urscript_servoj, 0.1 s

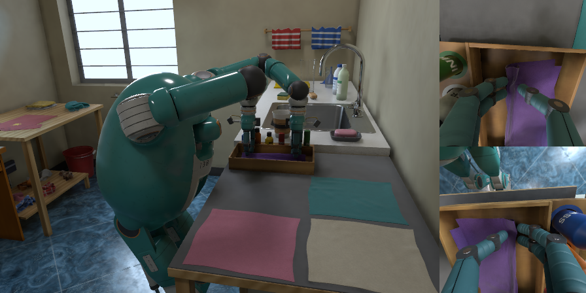R joints 128 -7 -86 80 108 -76 16, 230 234 36, 0 -7 -100, -5 100 -7, 15, tips 0 -17 145, 12 15 146, -12 15 146. L joints 94 82 -80 121 -83 72 -28, 414 237 38, 1 -11 -99, 5 -99 11, 16, tips 0 17 145, 12 -16 146, -12 -16 146. Torso joints 452. Base. Camera 516 -1000 524, -29 89 -35, 95 30 -4
servoj([2.2427, -0.1170, -1.5033, 1.3924, 1.8834, -1.3276, 0.2847]) # right
rq_move(225) # right
set_thumb([0.000, -0.017, 0.145]) # right
set_index([0.012, 0.015, 0.146]) # right
set_middle([-0.012, 0.015, 0.146]) # right
servoj([1.6447, 1.4333, -1.4023, 2.1125, -1.4457, 1.2575, -0.4920]) # left
rq_move(223) # left
set_thumb([0.000, 0.017, 0.145]) # left
set_index([0.012, -0.016, 0.146]) # left
set_middle([-0.012, -0.016, 0.146]) # left
set_torso([0.452])
set_base([0.000, 0.000, 0.0000])

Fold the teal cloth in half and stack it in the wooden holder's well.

servoj([2.2687, -0.0912, -1.4915, 1.4168, 1.9024, -1.3210, 0.2884]) # right
rq_move(212) # right
set_thumb([0.000, -0.019, 0.145]) # right
set_index([0.012, 0.018, 0.146]) # right
set_middle([-0.012, 0.019, 0.146]) # right
servoj([1.6771, 1.4288, -1.3931, 2.1161, -1.4322, 1.3015, -0.4740]) # left
rq_move(213) # left
set_thumb([0.000, 0.019, 0.146]) # left
set_index([0.012, -0.019, 0.147]) # left
set_middle([-0.012, -0.018, 0.146]) # left
set_base([0.000, 0.000, 0.0006])
